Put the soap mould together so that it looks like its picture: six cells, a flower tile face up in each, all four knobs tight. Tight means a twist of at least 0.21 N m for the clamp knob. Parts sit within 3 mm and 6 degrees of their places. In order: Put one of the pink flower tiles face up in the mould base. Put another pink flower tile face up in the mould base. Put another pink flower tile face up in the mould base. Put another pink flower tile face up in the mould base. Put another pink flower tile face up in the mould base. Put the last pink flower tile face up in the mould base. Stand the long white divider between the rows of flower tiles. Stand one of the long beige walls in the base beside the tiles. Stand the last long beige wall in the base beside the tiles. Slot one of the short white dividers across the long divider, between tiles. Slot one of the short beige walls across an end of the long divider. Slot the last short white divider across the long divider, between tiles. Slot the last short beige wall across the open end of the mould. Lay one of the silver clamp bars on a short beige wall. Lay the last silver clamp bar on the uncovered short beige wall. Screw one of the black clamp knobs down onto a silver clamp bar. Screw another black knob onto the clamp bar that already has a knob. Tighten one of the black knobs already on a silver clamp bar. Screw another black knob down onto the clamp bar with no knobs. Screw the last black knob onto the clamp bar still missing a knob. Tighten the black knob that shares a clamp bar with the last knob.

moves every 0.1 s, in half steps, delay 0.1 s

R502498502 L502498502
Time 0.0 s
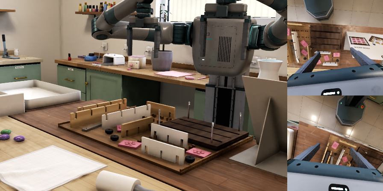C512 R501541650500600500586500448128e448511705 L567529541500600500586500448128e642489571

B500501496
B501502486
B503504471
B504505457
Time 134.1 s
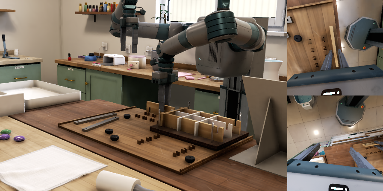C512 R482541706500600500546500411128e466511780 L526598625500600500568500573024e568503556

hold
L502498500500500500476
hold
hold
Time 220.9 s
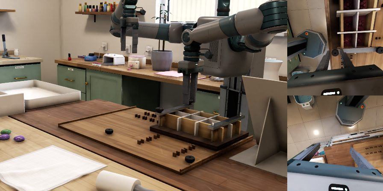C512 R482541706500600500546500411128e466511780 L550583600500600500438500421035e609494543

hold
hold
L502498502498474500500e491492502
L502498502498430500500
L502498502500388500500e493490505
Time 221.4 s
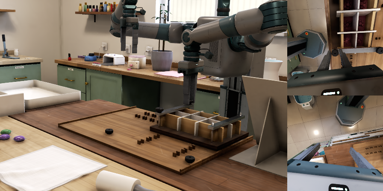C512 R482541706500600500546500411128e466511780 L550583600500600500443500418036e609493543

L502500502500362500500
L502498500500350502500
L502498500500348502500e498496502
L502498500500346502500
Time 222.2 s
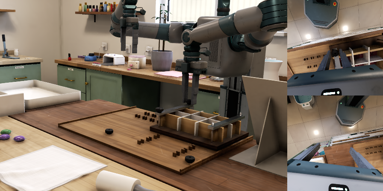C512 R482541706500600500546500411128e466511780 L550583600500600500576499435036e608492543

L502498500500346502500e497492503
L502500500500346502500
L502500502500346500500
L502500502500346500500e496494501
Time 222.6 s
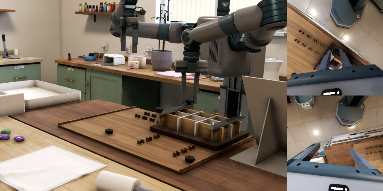C512 R482541706500600500546500411128e466511780 L549582599500600499597500523036e608491544

L502498502500346500500
L502498500500346502500
L502498500500348502500e500498500
L502498500500348502500
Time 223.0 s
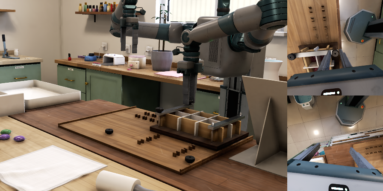C512 R482541706500600500546500411128e466511780 L549583600501600500556500583036e608490544

L502498500500346502500e495494503
L502498502500346500500
L502498502500346500500e495490503
L502498502500346500500
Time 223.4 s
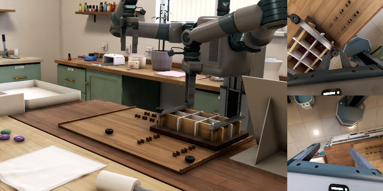C512 R482541706500600500546500411128e466511780 L550583599500600500466500594036e608490544

L502498502500346500500e495490503
L502498500498346500500
L502498500498346500500
L502498500498346500500e496496501
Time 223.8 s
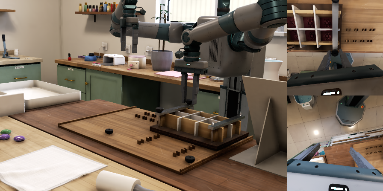C512 R482541706500600500546500411128e466511780 L549582600500600500407500538036e608489544

L502500502500346502500
L502500502500372502500e497492503
L502498502500416500500
L502498500500460500500
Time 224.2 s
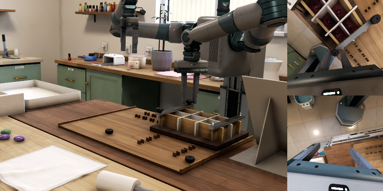C512 R482541706500600500546500411128e466511780 L549583600500600500408500461036e608488545

hold
hold
hold
L502498502500500500464
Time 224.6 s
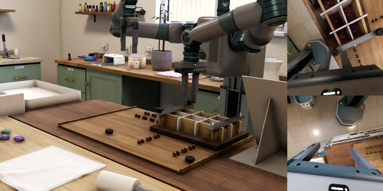C512 R482541706500600500546500411128e466511780 L549583599500600500413500452036e608488545

hold
hold
hold
hold
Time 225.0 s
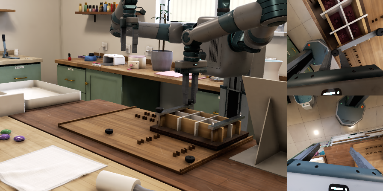C512 R482541706500600500546500411128e466511780 L550583600500600500413500452029e608488545

hold
L502496500500508500500
L502496500500546500500
L502496500500592500500e498504500
L502496500500630500500
L502496502500646500500e496502499
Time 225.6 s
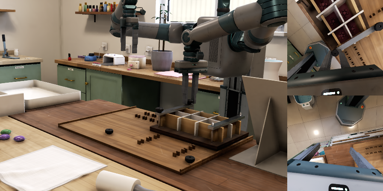C512 R482541706500600500546500411128e466511780 L550583600500600500403500478029e608488544

L502496502500652500500
L502496502500654500500e496502501
L502496502500654500500
L502496502500654500500e498504500
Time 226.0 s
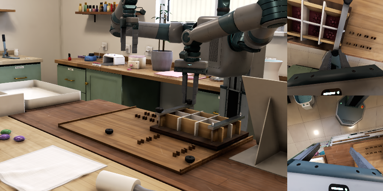C512 R482541706500600500546500411128e466511780 L550583600500600500417500556029e608489544

L502496502500654500500
L502496502500654500500e498504500
L502496502500654500500
L502496502500654500500e495500503
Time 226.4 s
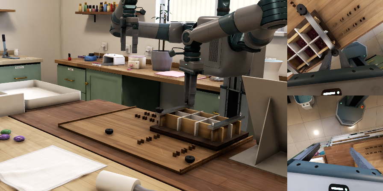C512 R482541706500600500546500411128e466511780 L550583600500600500487500599029e609490544

L502496502500654500500
L502496502500654500500
L502496502500654500500e498502500
L502496502498654500500
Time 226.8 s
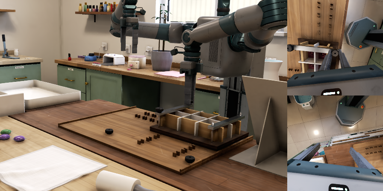C512 R482541706500600500546500411128e466511780 L550583599500600500565500576029e609491544

L502496502498654500500
L502496502498656500500e494504501
L502496502500656500500
L502496502500654500500e496502501
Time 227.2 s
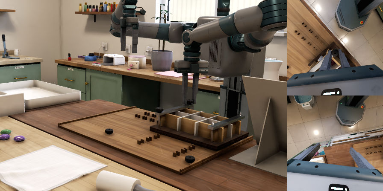C512 R482541706500600500546500411128e466511780 L550583599500600500600500502029e609492543

L502496502500654500500
L502498502500654500500e493502503
L502498502500654500500
L502498502498654500500e496502499
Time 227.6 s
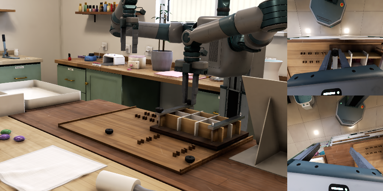C512 R482541706500600500546500411128e466511780 L550583599500600500568500427029e609492543

L502498502498654500500
L502498502498654500500e494502501
L502498502498654500500
L502498502498648500500e494502501
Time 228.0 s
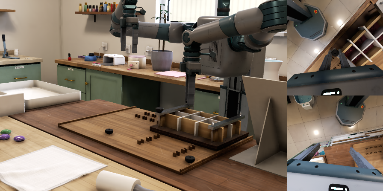C512 R482541706500600500546500411128e466511780 L550583600500600500501500400029e609493543

L502498500498608500500
L502498500498562500500
hold
hold
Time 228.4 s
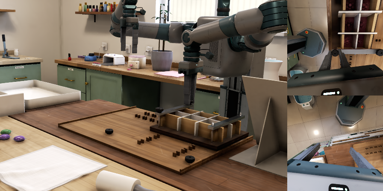C512 R482541706500600500546500411128e466511780 L550583600500600500439500421029e609494543

hold
hold
L502498502500500500515
L502498502500500500507
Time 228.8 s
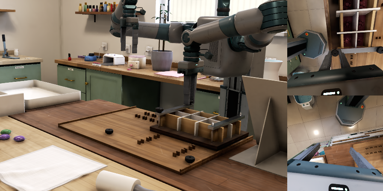C512 R482541706500600500546500411128e466511780 L550583600500600500438500422037e609494543

hold
hold
L502498500498476500500
L502498500498432500500e496494501
L502498500498388502500
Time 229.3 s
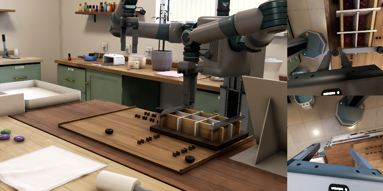C512 R482541706500600500546500411128e466511780 L550583600501600500442500419036e609493543

L502498500500360502500e497494503
L502498502500350502500
L502498502500346500500e496492501
L502498502500346500500
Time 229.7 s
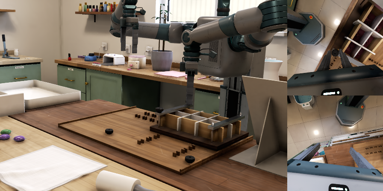C512 R482541706500600500546500411128e466511780 L550583599500600499511499401036e609493543

L502498500500346500500
L502498500500346502500e498498502
L502498500500346502500
L502498502500346502500e498492502
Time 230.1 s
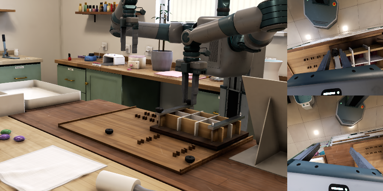C512 R482541706500600500546500411128e466511780 L550583599500600499582499442036e609492543

L502498502500346502500
L502498502500346500500e495490503
L502498500500346500500
L502498500500346500500
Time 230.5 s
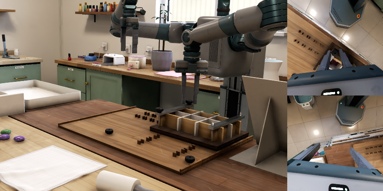C512 R482541706500600500546500411128e466511780 L550583600500600499598500522036e608491544

L502498500500346502500e498498502
L502498500500346502500
L502498502500346502500e498494502
L502500502500346502500
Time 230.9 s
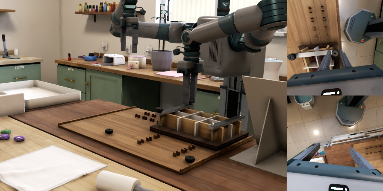C512 R482541706500600500546500411128e466511780 L550583599500600500548500587036e609491544

L502500502500346500500e495492503
L502498502500346500500
L502498500500346500500
L502498500500346502500e495492505
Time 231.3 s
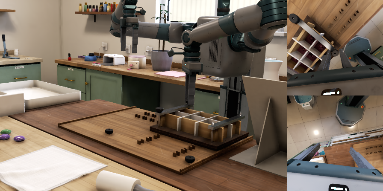C512 R482541706500600500546500411128e466511780 L550583600500600500467500594036e608490544

L502498500500346502500
L502498502500346502500
L502498502500346500500e493494503
L502498500500346500500
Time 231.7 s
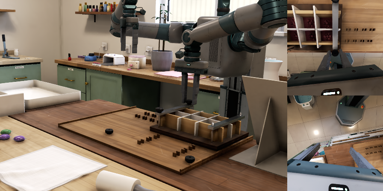C512 R482541706500600500546500411128e466511780 L550583600500600500408500538036e609489544

L502498500500346500500
L502498500500372500500e495494503
L502498502500416500500
hold
